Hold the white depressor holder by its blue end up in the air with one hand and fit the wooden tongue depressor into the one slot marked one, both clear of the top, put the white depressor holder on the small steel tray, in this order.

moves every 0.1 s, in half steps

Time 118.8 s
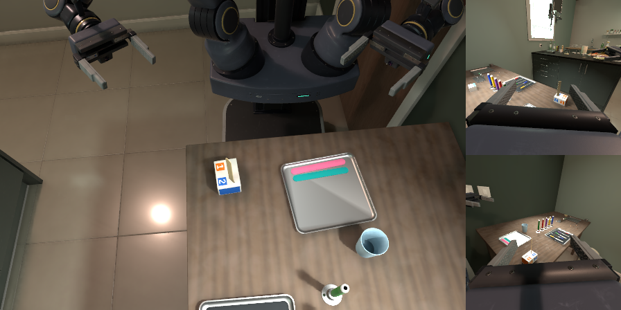C563 R441636370568514428431480431110e455587451 L561639365425507434435507575110e601589467

R500500500500500500484
R504500498500498502500
R509502493498494504500
R517506481497486508500 L502498502
R524510468497478514500
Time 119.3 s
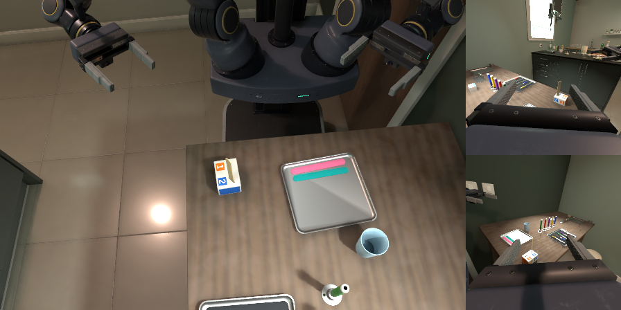C563 R442637368571515431435477427095e453587449 L560639365425507434435507575110e601589467

R533514458495472518500
R535516456493470520500
R537516456493468520500
R537516456495468520500
R537518458495468520500
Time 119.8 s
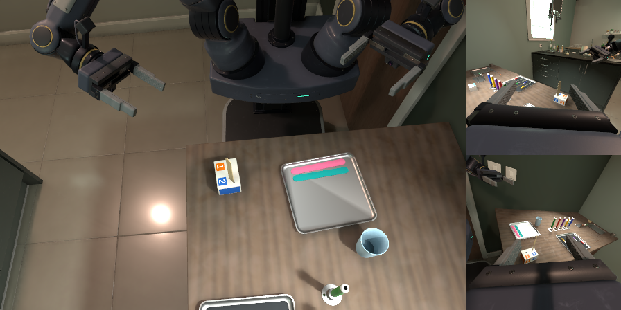C563 R451641357584526452463464414094e447589437 L561639365425507434435507575110e601589467

R535520460492468522500
R533520462493468520500
R535520462493468520500
R535520462493468520500
R530520466492470522500
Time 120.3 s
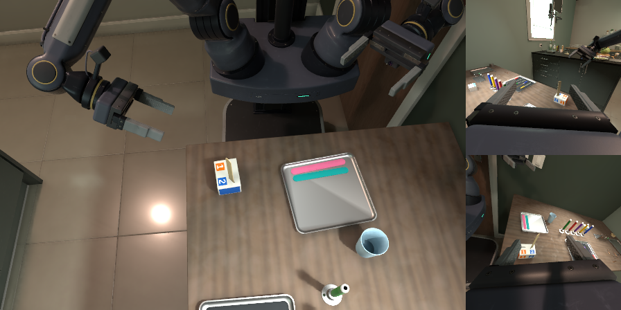C563 R461647345589542479501454411094e444593422 L561639365425507434435507575110e601589467

R530522466494468522500
R530522468495468520500
R530522468493468520500
R528522470492468522500
R528524472492468522500
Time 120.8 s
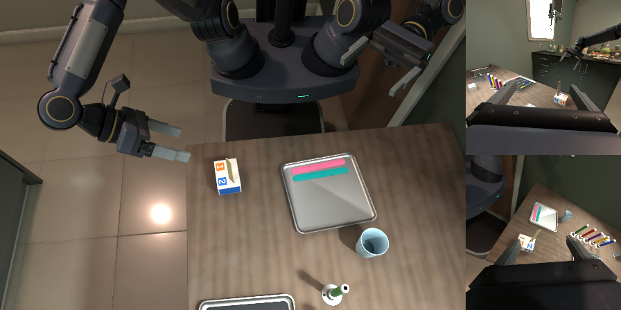C563 R469654336581558503536453419094e445599407 L561639365425507434435507575110e601589467

R528524474493468520500
R528524476493468520500
R526524478495468520500
R525526480495468520500
R523528480493468520500
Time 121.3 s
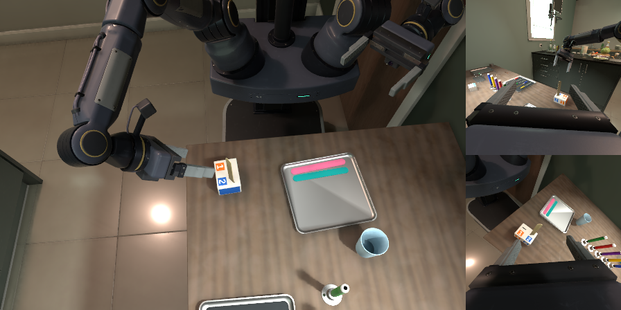C563 R475661329566572521566458437094e451605393 L561639365425507434435507575110e600589467

R523528482492468522500
R523528484492468522500
R521528485493468520500
R521530487493468520500
R521532489493468520500
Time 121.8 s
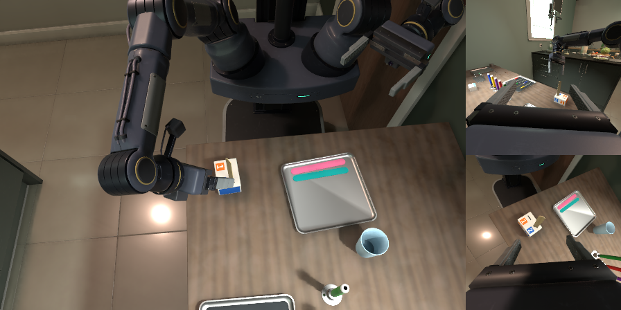C563 R481669324543584533588470463094e460611383 L561639365425507434435507575110e600589467

R519532493492468522500
R518532497492468522500
R518532499495468520500
R516534501495468520500
R516536503493468520500
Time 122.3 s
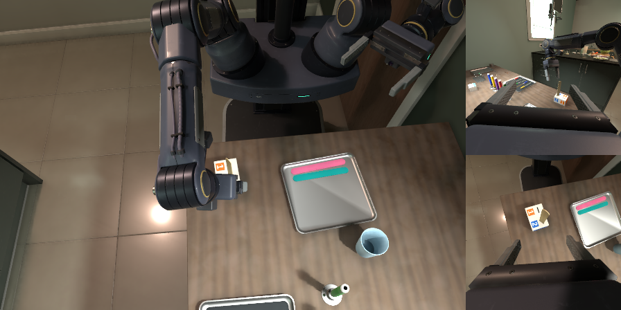C563 R485678323518591537598485490094e470614379 L561639365425507434435507575110e600589467

R513536509493470520500
R513534513495472518500
R509528511495478516500
R505518508495484510500
R504508506498492504500
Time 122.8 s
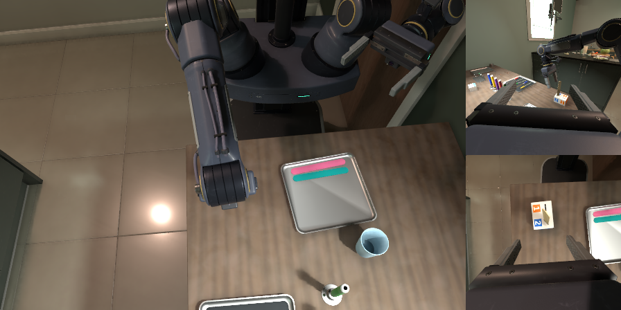C563 R488686325496594534599500514094e477612380 L561639365425507434435507575110e600589467

R502502504
hold
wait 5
R500498504
hold
hold
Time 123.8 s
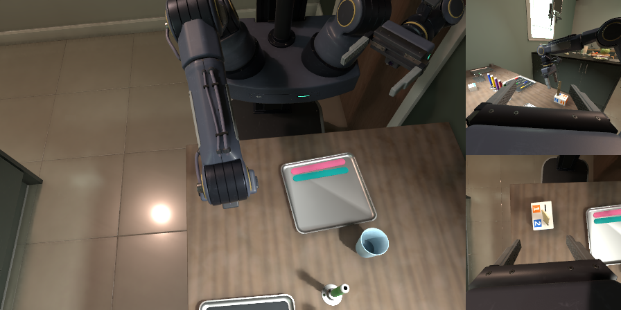C563 R489686326496594534599500514094e477611380 L561639365425507434435507575110e600589467

hold
R498508504502500502500
R497524508506500502500
R497548514514500503500
R497566520520500503500
R496578530526500504500
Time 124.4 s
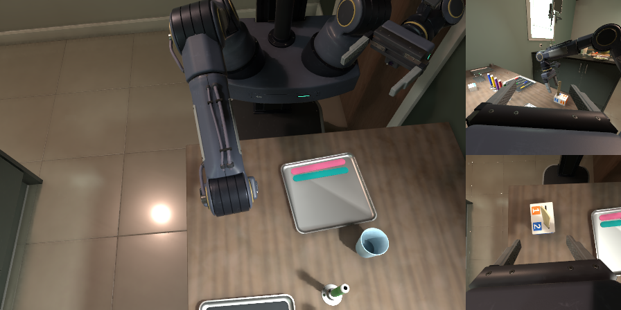C563 R488696328493590542599500514094e479617376 L561639365425507434435507575110e600589467

R493574538528500504486
R493556542528500504500
R493534538524500504500
R496518530518500503500
R497510520512500503500
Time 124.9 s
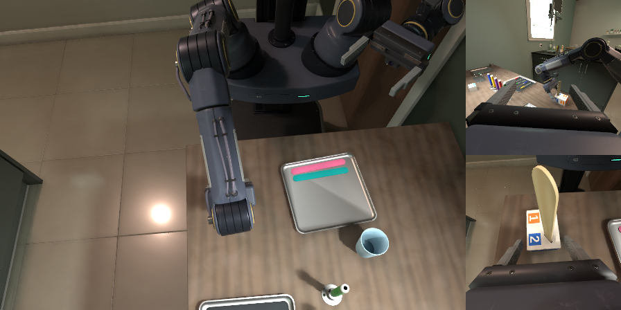C563 R487709336491579560599500514086e480627369 L561639365425507434435507575110e600589467

R497504510506500500500
hold
hold
R500498502500500500462
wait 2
R500500502
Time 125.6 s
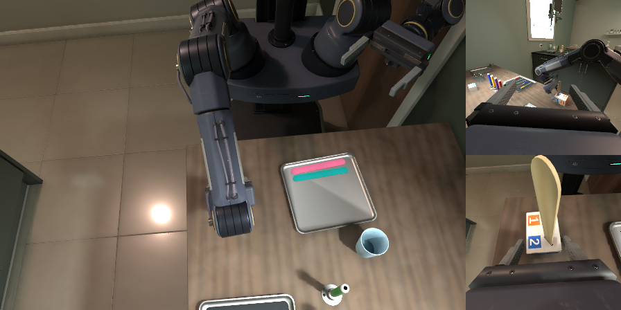C563 R487710338490576564599500515080e480628369 L561639365425507434435507575110e600589467

hold
hold
hold
hold
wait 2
R500486502
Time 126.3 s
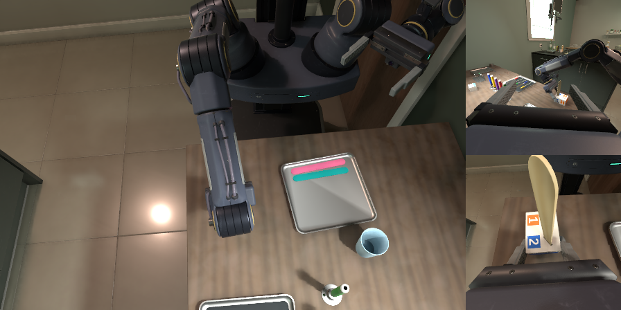C563 R487710338490576564599500514060e480628369 L561639365425507434435507575110e600589467

R504470502
R520448505
R538434507500502500500
R545434509500514500500
R539450511502526500500
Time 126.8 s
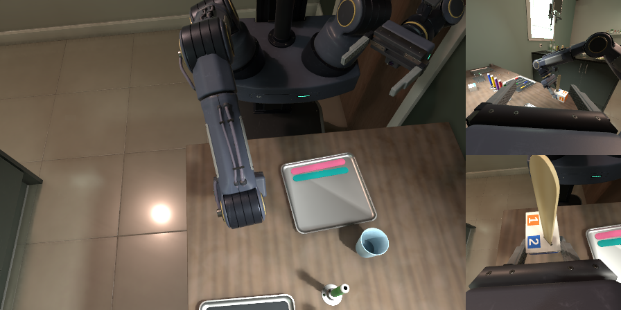C563 R495696339495577564600501508060e482622372 L561639365425507434435507575110e600589467

R527466510502534500500
R513482509500536500500
R508488507500538500500
R508488507500538498500
R510488507500538498500
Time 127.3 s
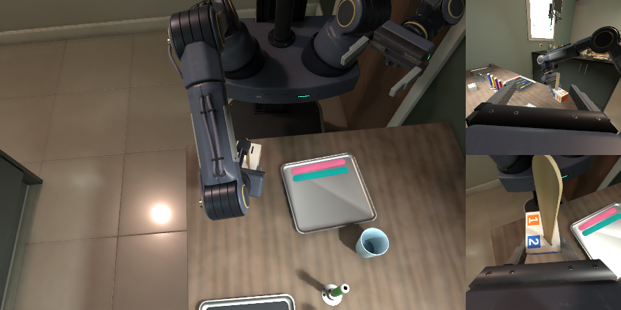C563 R499692341517577562597500474060e478617376 L561639365425507434435507575110e600589467

R508488505500538500500
R508488505500536500500
R508488505500538500500
R508488505500538500500
R508488505500536500500
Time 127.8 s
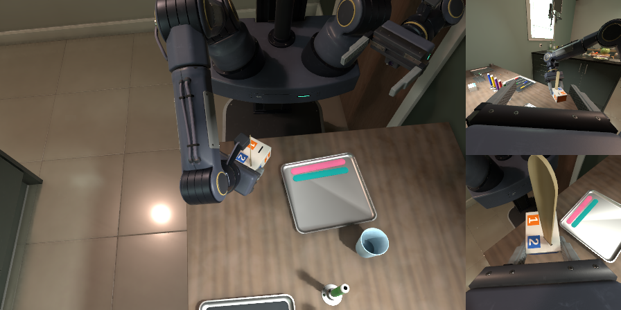C563 R501689342537577553582500442060e473611381 L561639365425507434435507575110e600589467

R508486505500536500500
R508486503500538500500
R508488503500538498500e492472530
R510488505500536498500e494472532
R512488507500536500500
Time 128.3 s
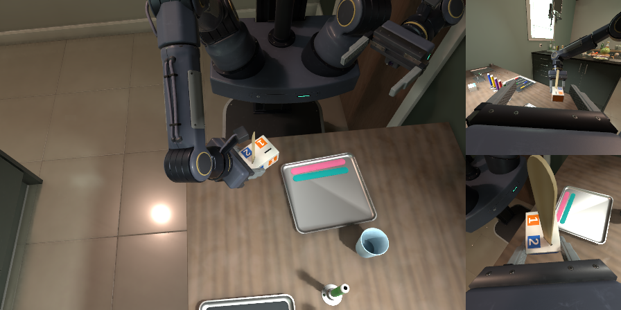C563 R504686342553577537557500418060e470604388 L561639365425507434435507575110e601589467

R511488509500538500500
R513488509500538500500
R513486509500536500500 L498500502500500500460
R512488507500536500500 L492504497500504498460
R512488507500536500500 L480510493502510498460
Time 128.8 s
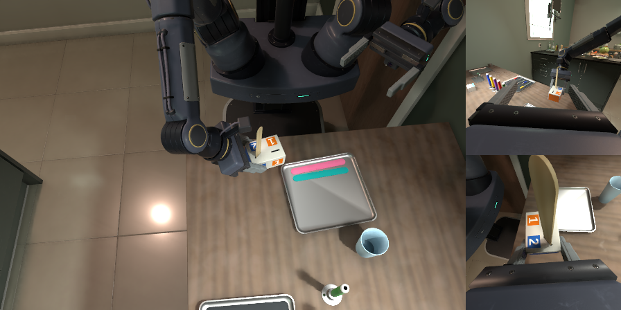C563 R507684344562577517526500403060e467597399 L560640364424508436436508577099e601589466

R513488509500538500500 L461520483506518494460
R511488509498538500500 L446530474509526493460
R511486509498536498500 L432538467511530491460
R511486509500536498500 L422542465511532491467
R509488509500536500500 L416544464511534491500
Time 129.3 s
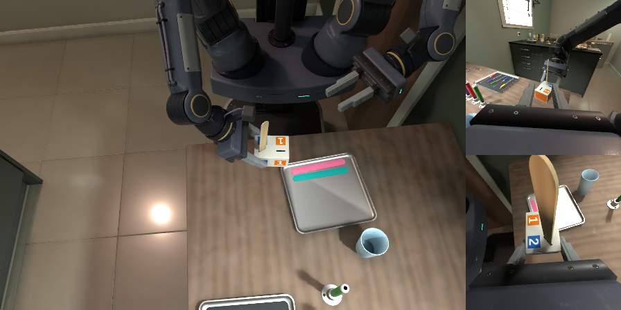C563 R510681346564577494491500400060e465591411 L543649356411519458458504591030e609588443

R509488509500536500500 L412544464511534491500
R510488507500534500500 L416540468509526491500
R508488507500530500500 L422534472507520492500
R506490506500522500500 L441522484
R504494504498514498500 L463512489500504500500
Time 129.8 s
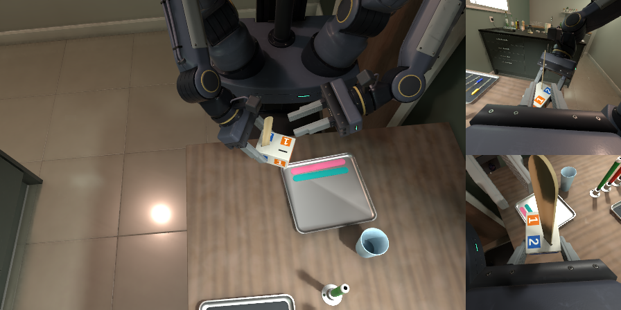C563 R512679347560577478465500406060e463587421 L523658349406526477477500597030e609593415

R502496504498506498500 L484502497
L496500500
hold
R500498502500500500500
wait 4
L500498504
hold
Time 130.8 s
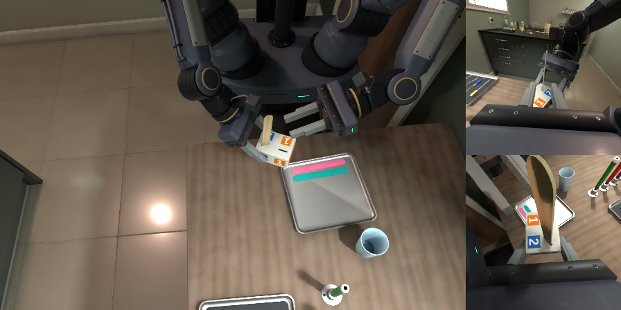C563 R512679347560577476464500407060e463587422 L522658348406525478477500597030e608593413

hold
L500498502
hold
L498498502
L488502499
L474508496500500500486
L455514491500498502500
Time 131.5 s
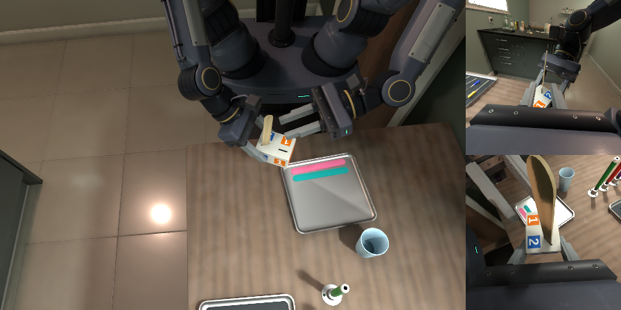C563 R513679347560577476464500407060e463587422 L518660347406525477477500597030e608594411

L441516488498498502500
L449514488
L466508492
L484504497
L496500502
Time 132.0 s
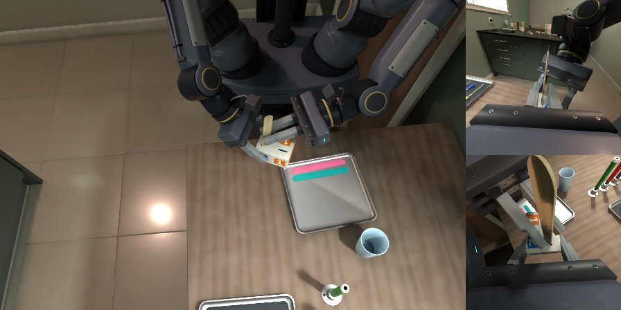C563 R512679347560577476464500407060e463587422 L508662345406524477476501597016e604597402

hold
L500498502500500500484
L500498502
hold
hold
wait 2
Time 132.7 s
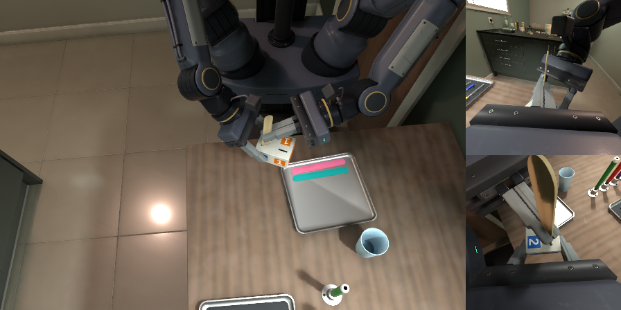C563 R512679347560577476464500407060e463587422 L508662345406524477476500597001e604597402

L500488502
L500474502
L500462504
L502454502
L502454502500502500500
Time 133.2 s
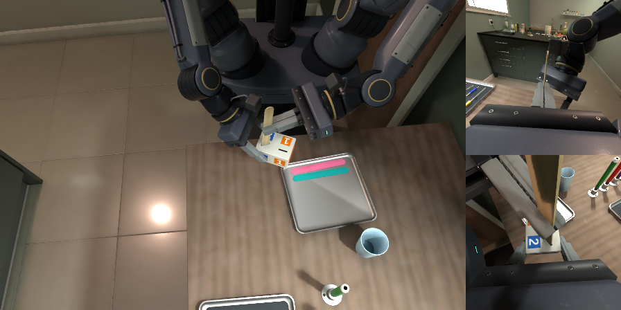C563 R512679347560577476464500407060e463587422 L508655345406525477476501597001e604594407

L502460502500506500500
L506474500500514500500
L510490499500522500500
L514500495498528500500
L516500495498532500500
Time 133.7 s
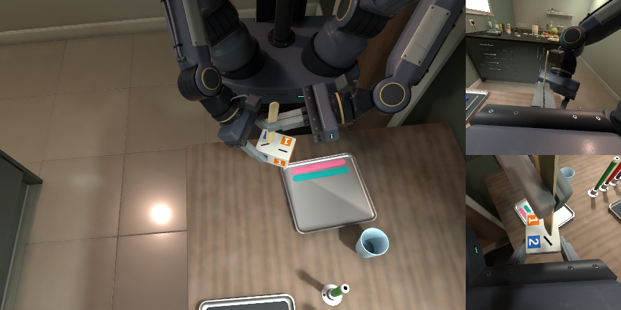C563 R512679347560577476464500407060e463587422 L511650344403525494494501600001e604595406

L516500497500534500500
L516500499500534498500
L518502497500534498500
L518500497500534500500
L518500497500530500500
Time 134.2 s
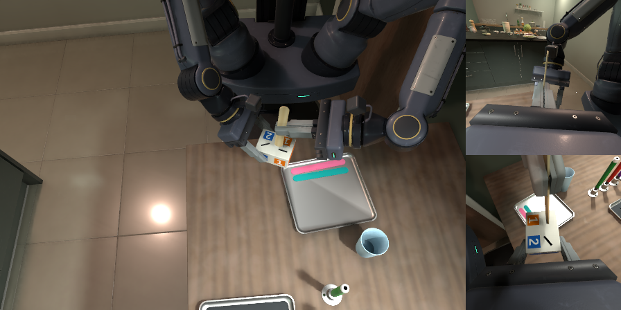C563 R512679347560577476464500407060e463587422 L516650343406526524525501597001e602602394

L516502499500528500500
L510508499500520500500
L504512500500510500500
L502508502
hold
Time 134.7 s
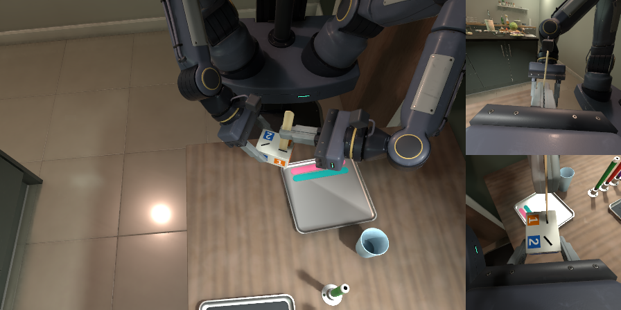C563 R512679347560577476464500407060e463587422 L518653342410526535536501593001e600606388

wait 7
L500500502
L502502502
L502506502500500498500
L500508502
L500510504
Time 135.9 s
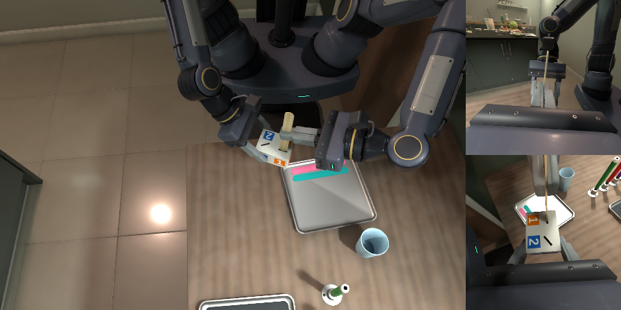C563 R512679347560577476464500407060e463587422 L518654342410527535536500593001e600607387

L500510504
L502510502
L500510502
L500510502
L500510502
